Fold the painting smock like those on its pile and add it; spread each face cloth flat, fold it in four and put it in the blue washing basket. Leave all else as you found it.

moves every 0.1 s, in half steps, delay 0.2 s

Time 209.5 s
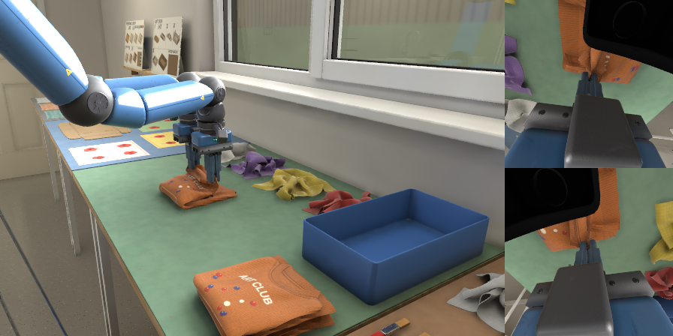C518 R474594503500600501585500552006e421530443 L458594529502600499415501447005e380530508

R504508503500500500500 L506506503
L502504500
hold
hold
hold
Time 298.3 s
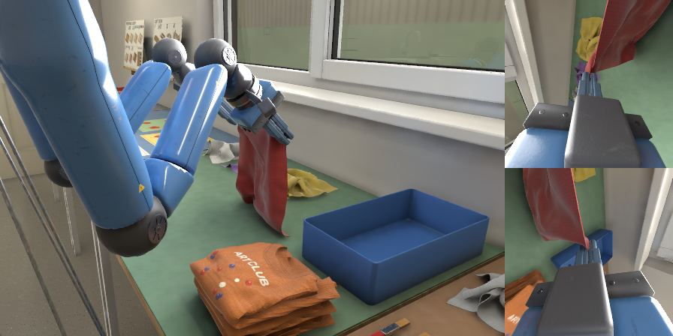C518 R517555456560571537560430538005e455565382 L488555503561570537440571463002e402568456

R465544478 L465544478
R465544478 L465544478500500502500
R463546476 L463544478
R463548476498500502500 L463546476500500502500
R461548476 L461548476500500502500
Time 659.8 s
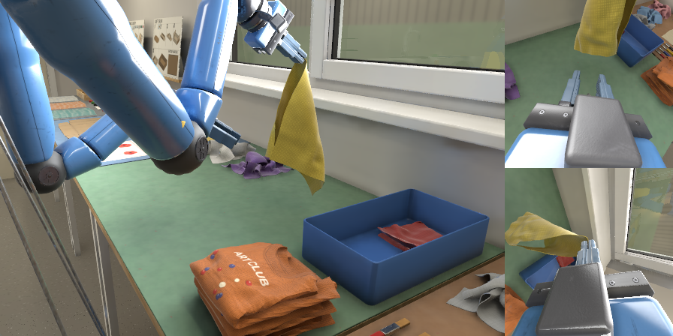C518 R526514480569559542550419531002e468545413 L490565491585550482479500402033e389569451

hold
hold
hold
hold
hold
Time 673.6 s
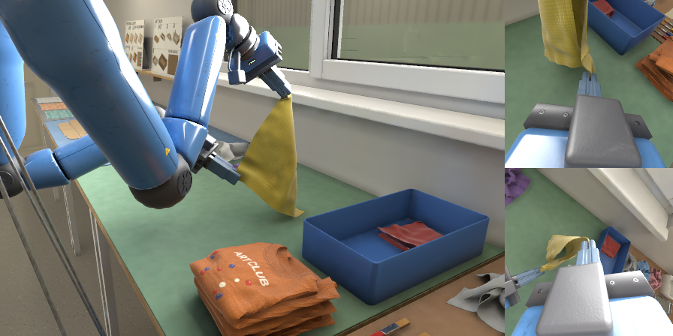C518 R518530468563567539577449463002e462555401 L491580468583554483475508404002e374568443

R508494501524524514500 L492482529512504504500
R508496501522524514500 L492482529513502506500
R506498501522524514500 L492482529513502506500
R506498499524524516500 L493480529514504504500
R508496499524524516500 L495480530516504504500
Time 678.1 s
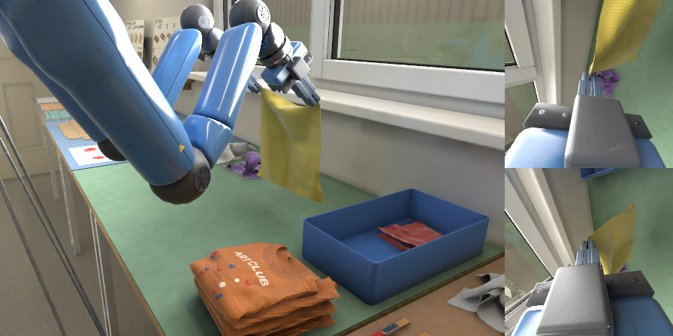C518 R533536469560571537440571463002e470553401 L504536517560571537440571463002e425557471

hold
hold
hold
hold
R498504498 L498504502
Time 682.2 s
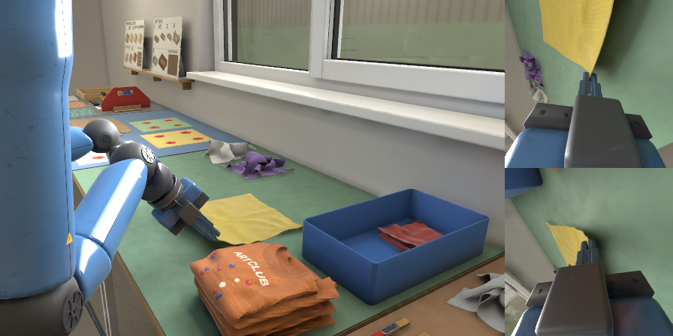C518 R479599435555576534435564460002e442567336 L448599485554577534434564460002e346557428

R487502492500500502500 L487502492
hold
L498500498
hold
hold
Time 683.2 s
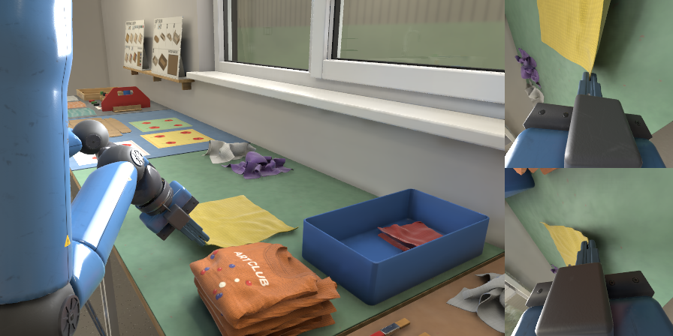C518 R474600432551578536433563460002e442565331 L444600482553578533433563459002e342554425

R497502491509496509510 L496502499498500502510
R497502495503498505509 L496502499500500502509
R496502497500500502520 L496502499500500502520
R496500497500500502500 L496500499497500504500
R496500497498500502500 L496500499
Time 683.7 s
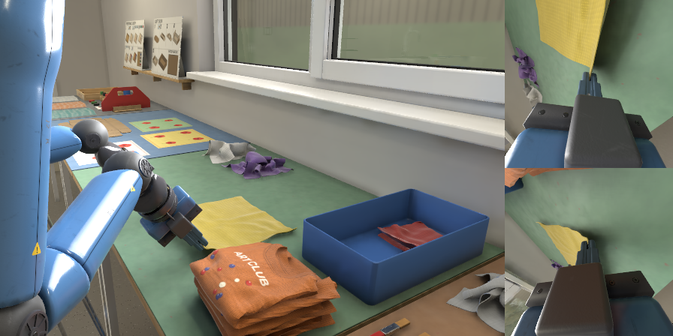C518 R474600429543578545429560463002e439563324 L442600482552579532433561459006e342554424

R495500495495500503500 L495500495497500504500
R491498495495500503500 L491500493497500506500
R489498494493500503500 L489496492497500506500
R487498494491500503500 L485496490495500507500
R487496494491502503500 L483498489495500507500
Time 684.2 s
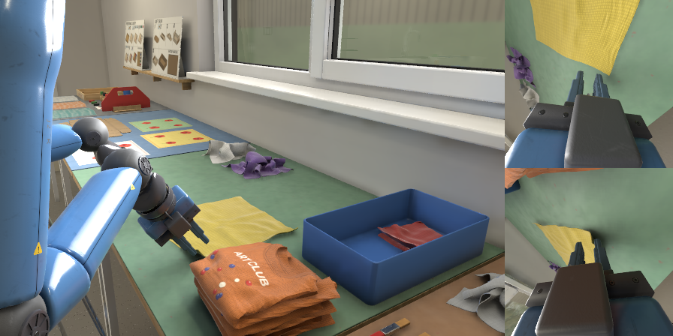C518 R472600428541581543428557461022e439563324 L441600481549582530430558457022e342554424

R488496496491502503500 L485498492497500508500
R490496497493502503500 L489498492497500506500
R494498497496500501500 L495498495
hold
R498500500
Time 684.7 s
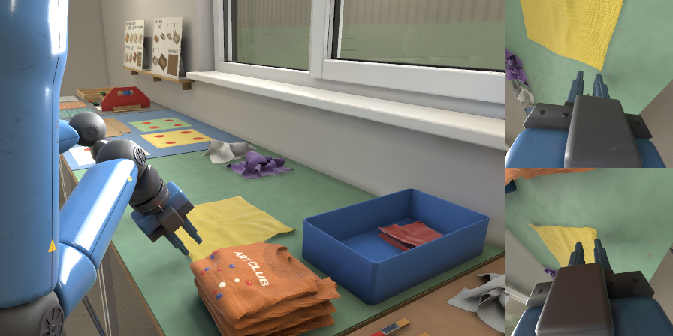C518 R469600427539585536426552458022e441564327 L437600479544586527427552455022e341553424

L500500500
hold
R502500500500500502503 L500500500500500502503
R506500503498500502500 L504500501497500504500
R511498506493500503504 L512498504495500505504
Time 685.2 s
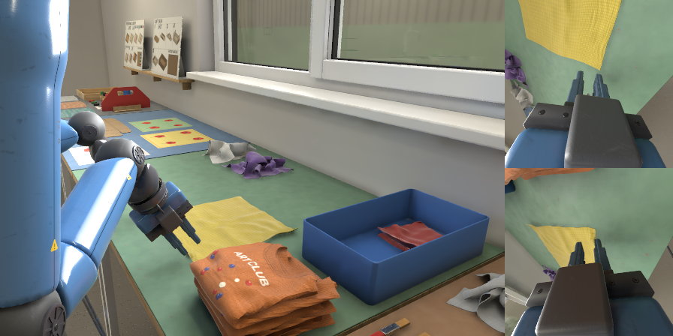C518 R468600427539585536426552457022e441564327 L437600478544586527427551455022e341553424

R519498511491502507500 L519498509495500509500
R526498516488502510500 L526498512492500513500
R531500521484500512500 L534500515490500515500
R535500524482500513504 L538500516489498517504
R539498524481500515500 L540500516489498519500
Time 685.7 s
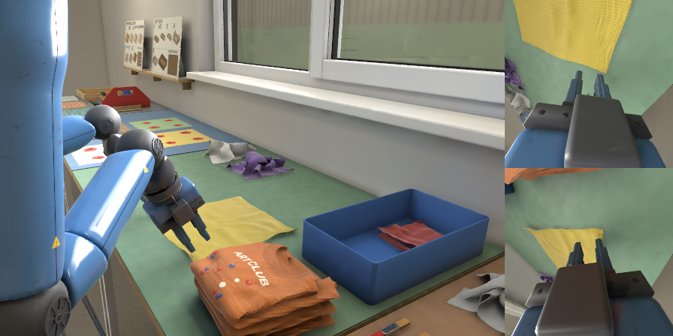C518 R473599429533590528423543454026e439566335 L442599480536591522423543453026e349559429

R539498522481500515500 L542498517489500521500
R537498522483500516500 L540498516487500518500
R535498522486502514500 L538498516489500517500
R533502521490502515500 L536502516490500515500
R533506521492500515503 L536506514490498515503
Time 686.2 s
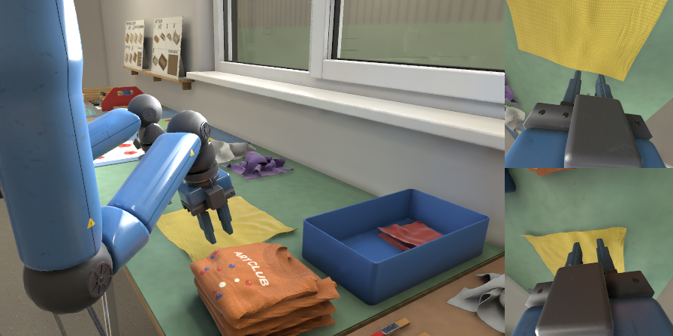C518 R484599436519597513418523448030e443569357 L453599485520597512418523448030e372568441

R535512520490500513500 L536512514492498515500
R533516519490500513500 L534516513492500515500
R528518516492498513500 L528516512492500511500
R521516511495498509500 L521516509495500509500
R509516505497500508500 L512518504495500507500
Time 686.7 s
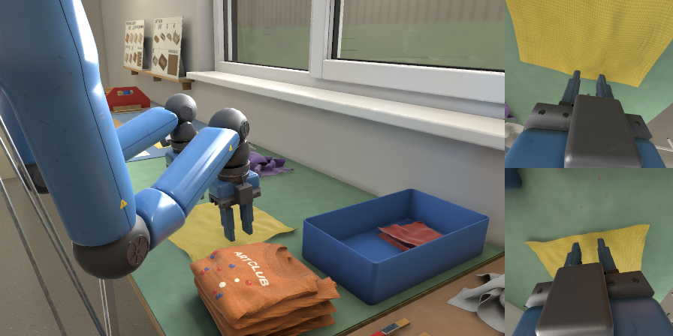C518 R492602441507600504416508447033e451568372 L462602488507600504416508447033e391569451

R504516503497502506500 L504516501497500506500
R502514500 L500512500497500504500
R500510500500500502500 L502510500
R500506500
hold
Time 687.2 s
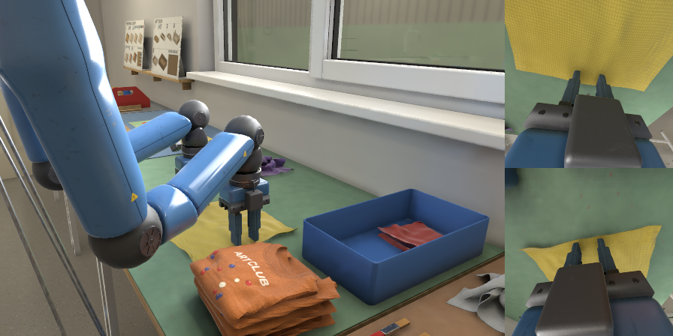C518 R495607443500600500415500447033e455566376 L465607490500600499416500446033e396568454

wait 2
L500500500
R500502500 L500502500
R500504500
R500506500 L498502500
R498504500500500500492 L498502500500500500493
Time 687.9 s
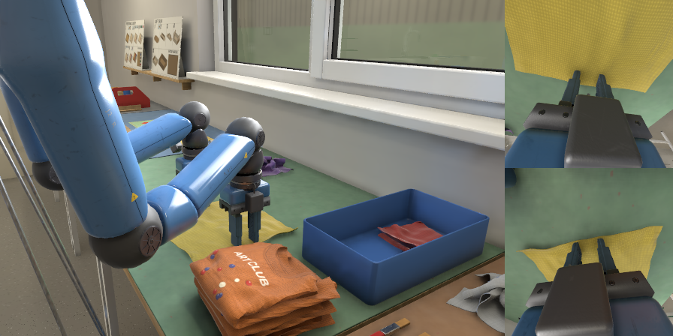C518 R495608443500600500415500447033e455566376 L465607490500600500416500446033e396568454

hold
R500504500 L502502500500500500492
L502504500
L500506500
hold
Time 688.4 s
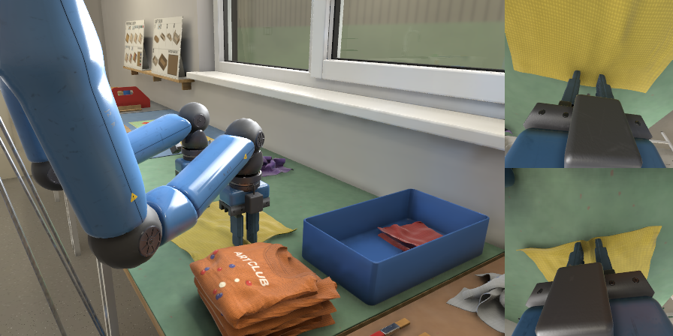C518 R495608443500600500415500447025e455566376 L465608490500600500416500446032e396568454

R500506500498500500494 L500504500500500502493
hold
R500504500
L500506500
R500504500500500502493 L500506500500500500494
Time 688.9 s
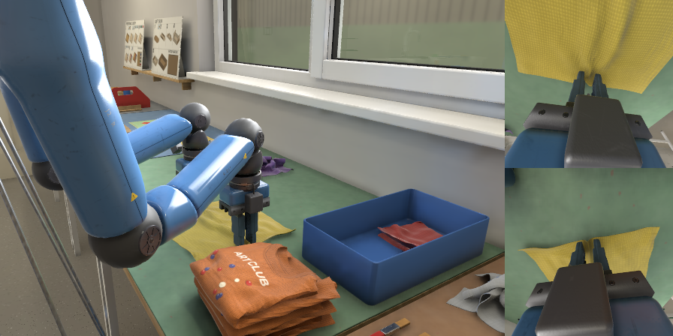C518 R495608443500600499415500447019e455566377 L465608490499600500416500446018e397568454

hold
R500504498500500500500
L498504500
R500504500500500500496 L498504500498500500495
hold
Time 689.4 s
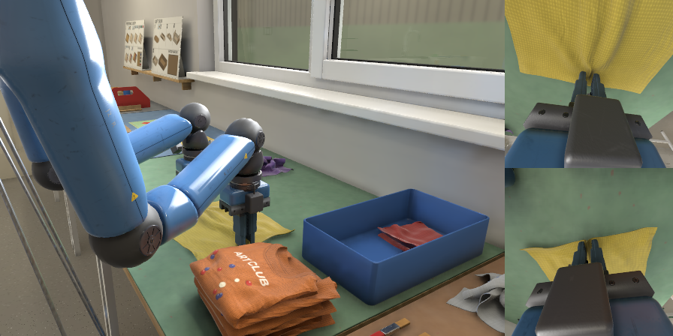C518 R495608443500600500415500447012e455566377 L465608490500600500416500446013e397568454

L500506500
hold
R500502500500500500495 L500506500500500500495
R500504500
hold
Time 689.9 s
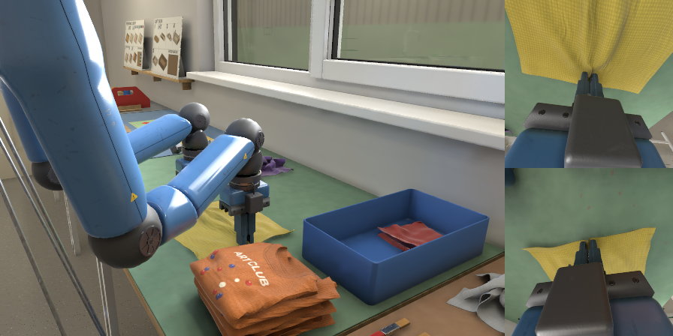C518 R495608443500600500415500447003e455566377 L465608490500600500416500446002e396568454

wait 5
R500498500 L500502500500500500500
R502492500503500496500 L500496502503500496500
R504484501505498493500 L502486502505500493500
R504476501505498491500 L504474503505500491500
R504470501506500489500 L503470505508500489500
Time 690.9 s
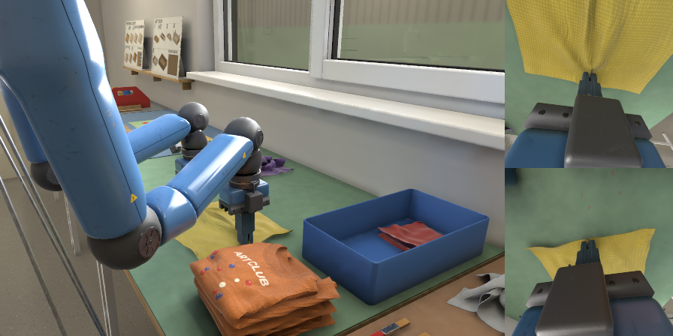C518 R496607443502600501416503446003e454567376 L465607490502600501416502446002e396569454

R506470501508500489500 L503470505508500489500
R507470505508500489500 L507470507508500489500
R511468508506500489500 L511468510508500489500
R512466512508500487500 L512466512508500489500
R514464516508500487500 L514464516508500487500
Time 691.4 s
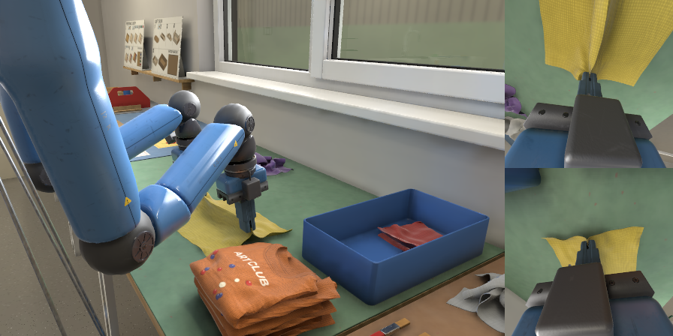C518 R497599444512599508417515447003e453567374 L467599492512599508417515447002e393569453

R516462517508500487500 L517462519508500485500
R518462517508500485500 L519460519508500485500
R518464517508502487500 L518464517508500487500
R518466517508502489500 L518466517508500489500
R518468517508500489500 L520468517508502489500
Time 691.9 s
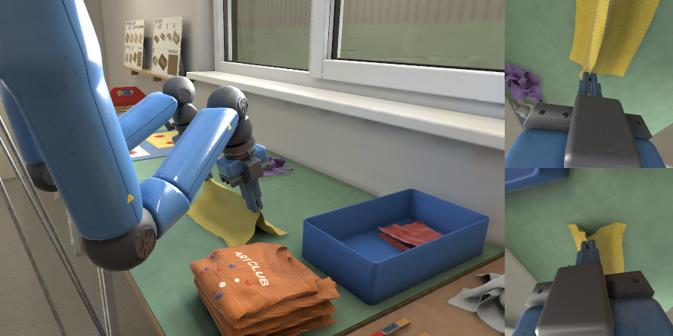C518 R502589448525596515419529448003e453567375 L471589496525596515419529448002e394569453

R517468519508500487500 L520468517508502489500
R519468519506500489500 L519470519508500489500
R519470519506500489500 L521468519506500489500
R522472517508502489500 L521470519506500489500
R522472517508502489500 L521472519507500491500
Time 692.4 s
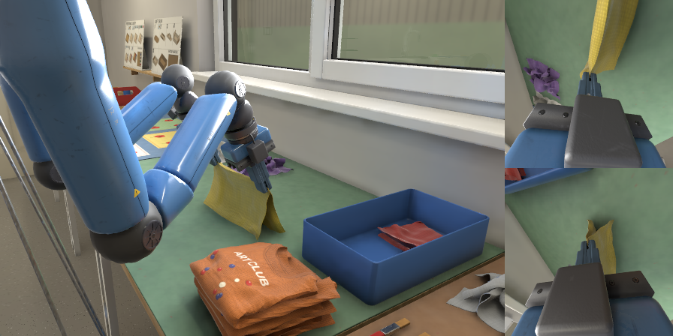C518 R507580453535591521423541451003e454566379 L477580501534591522423541451002e397568455

R518474515505500491500 L520474517507500491500
R514478514505500491500 L516478513505500491500
R511484510505500493500 L511484510505500491500
R507490505505500493500 L507490507505500493500
R502498502503500494500 L502498502503500494500
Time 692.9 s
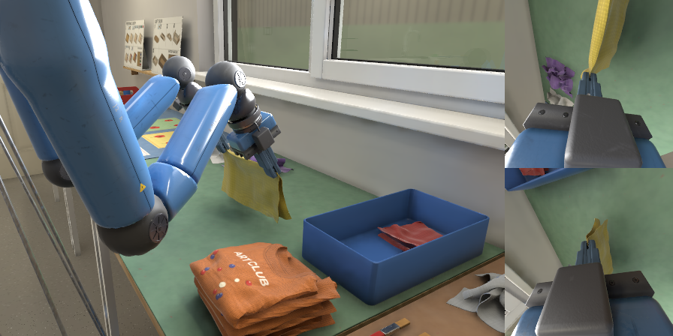C518 R512573458543586526427550454003e456565382 L482573506542587527427550454002e400568457

R498504500503500494500 L496504497503500496500
R495508495 L495510495503500496500
R491512495503500496500 L493514495503502496500
R489518494503500496500 L489516492503500496500
R487520492503500496500 L487518492503500496500
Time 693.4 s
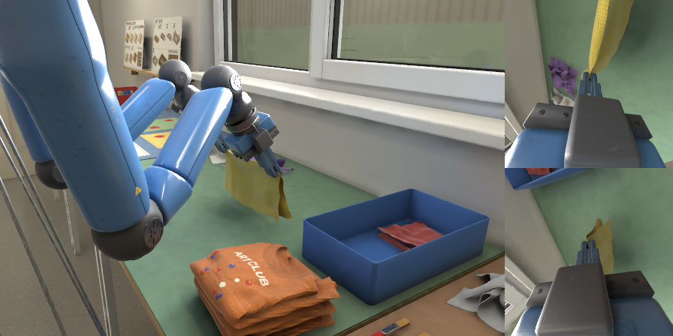C518 R512573458547584529429555456003e454566380 L482574506546584529429555456002e397568455

R487520490503500496500 L487520492503500494500
R487522492503500494500 L485522492
R483524489503500494500 L483524489503500494500
R480526487503500494500 L480528487503500492500
R474530484505500493500 L474532484505500493500
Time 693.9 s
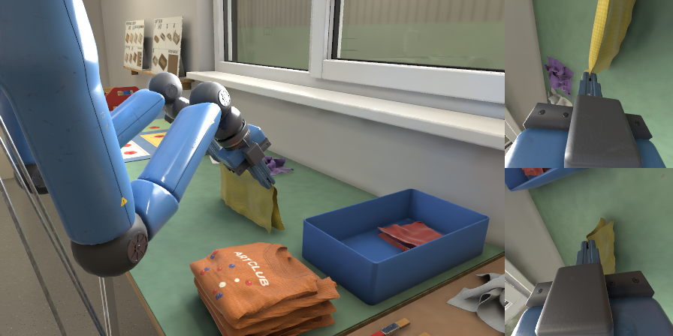C518 R508579456550581531431559457003e450567373 L478580504550581531431558457002e389569451

R470534483505500493500 L470534483505500493500
R469538481505500493500 L469536481505500493500
R469538479505500493500 L469538479505500493500
R469536479 L469536479
R469536481502500498500 L469534481500500498500
